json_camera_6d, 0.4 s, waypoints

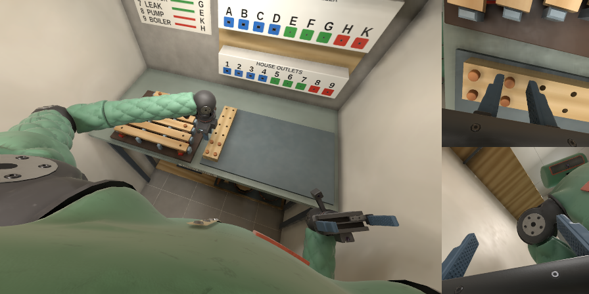R 303 166 380, -11 -37 -92, -99 13 6, 110. L -61 -59 838, 0 52 85, 32 -81 50, 32. Base. Camera 1631, 0 -52 -85
{"right": {"position": [0.303, 0.166, 0.380], "rotation": [-0.102, -0.920, 0.378, -0.989, 0.134, 0.060], "gripper": 0.110}, "left": {"position": [-0.061, -0.059, 0.838], "rotation": [-0.946, -0.275, 0.170, 0.323, -0.806, 0.496], "gripper": 0.032}, "base": [0.000, 0.000, 0.000]}

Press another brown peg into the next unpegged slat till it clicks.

{"right": {"position": [0.302, 0.166, 0.380], "rotation": [-0.102, -0.920, 0.378, -0.989, 0.135, 0.061], "gripper": 0.110}, "left": {"position": [-0.046, -0.033, 0.859], "rotation": [-0.947, -0.273, 0.171, 0.322, -0.806, 0.496], "gripper": 0.032}, "base": [0.000, 0.000, 0.000]}
